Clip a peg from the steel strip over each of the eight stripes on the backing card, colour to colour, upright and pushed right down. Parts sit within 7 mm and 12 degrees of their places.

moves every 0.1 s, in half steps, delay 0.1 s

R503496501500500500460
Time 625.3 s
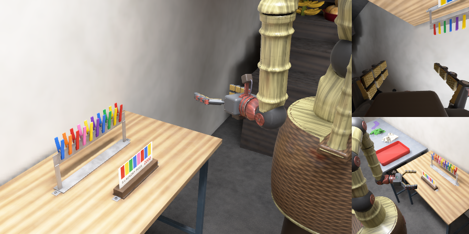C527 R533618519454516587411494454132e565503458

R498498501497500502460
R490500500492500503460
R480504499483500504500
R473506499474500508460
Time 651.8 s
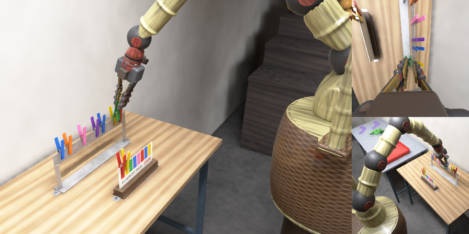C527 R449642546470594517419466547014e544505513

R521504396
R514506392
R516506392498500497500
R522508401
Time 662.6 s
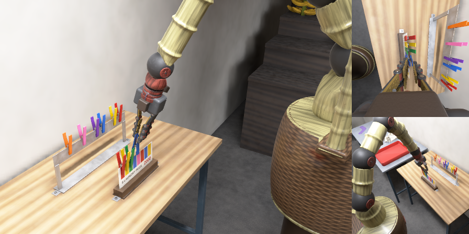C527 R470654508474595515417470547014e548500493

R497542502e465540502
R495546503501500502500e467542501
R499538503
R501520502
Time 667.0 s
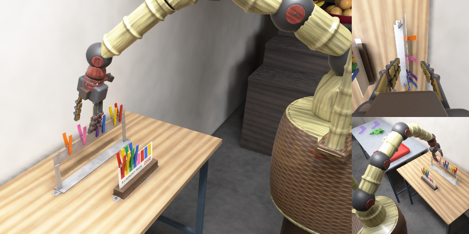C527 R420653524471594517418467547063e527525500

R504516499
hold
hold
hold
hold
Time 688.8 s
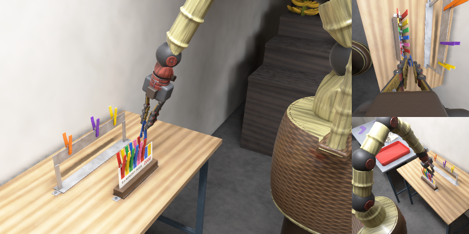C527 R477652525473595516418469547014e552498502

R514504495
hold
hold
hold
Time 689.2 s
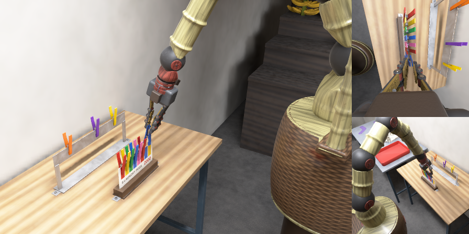C527 R479653524474595515417470547014e553498502

R501512502
R499528503
R498544504
R493546504501502502500
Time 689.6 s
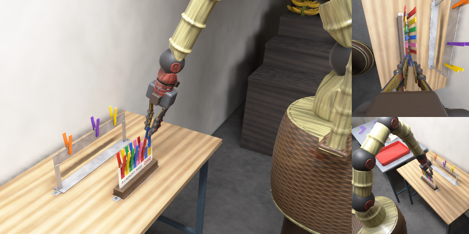C527 R479657524474596515417470547014e551500503

R497538502
R498520501
R503506501
hold
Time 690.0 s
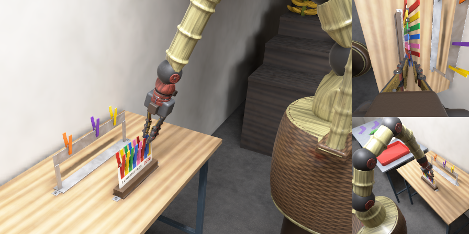C527 R477665525474595515417470548014e548507503

hold
hold
R503498501500500500500
hold
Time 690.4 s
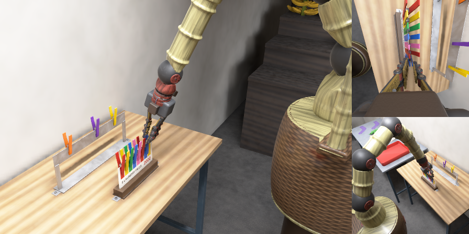C527 R477665525473595515418469548014e547507503

hold
hold
hold
R504496499
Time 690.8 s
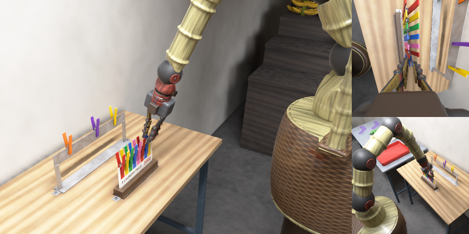C527 R477665525473595515418469548014e548507503

hold
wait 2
R504496499500500500540
R503496501500500500540
R503498501500500500540
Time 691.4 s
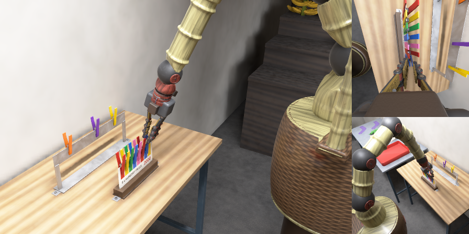C527 R477665525474595515418469548014e548507503

R504498499501500502540
R504496499501500502540
R500496500501500502538
R503498501500500500500
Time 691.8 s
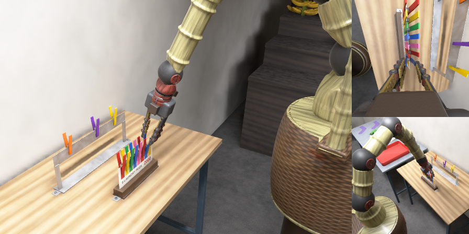C527 R477665525473595516418469548032e548507503

R504498499
hold
hold
hold
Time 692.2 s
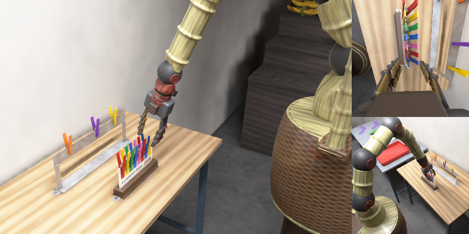C527 R477665525473595515418469548062e548507503

hold
R504496499
R504486499
R506474498
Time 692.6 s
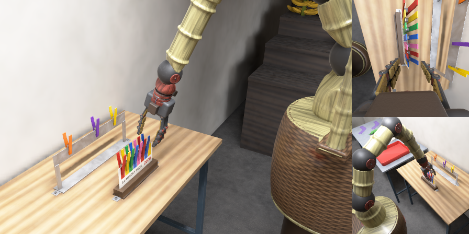C527 R477665525473595515418469548064e548507503

R502452503500500500500
R498438508
R481442522
R468460539
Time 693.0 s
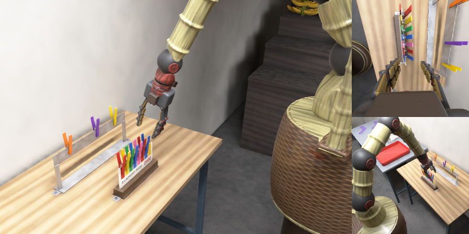C527 R476654526473595516418469547064e551500503

R450474558
R437482572501500502500
R433484577501500504500
R433484577
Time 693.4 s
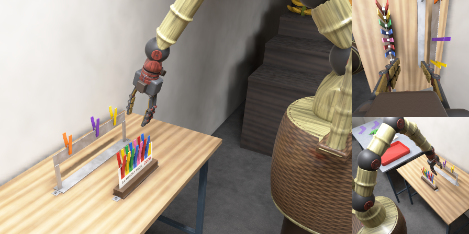C527 R464650539473595516418469547064e548501509

R433482577502500503500
R435484575
R441488569503500505500
R450494558
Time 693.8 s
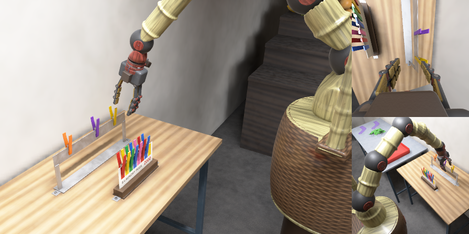C527 R450648555472595516418468547064e543508517

R466512542
R481530525
R493538512
R499532503
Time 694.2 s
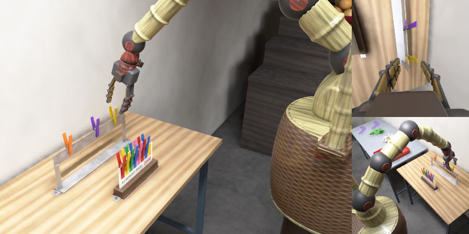C527 R442652563471594517418467547064e539517522

R503518501
R504504499
hold
hold
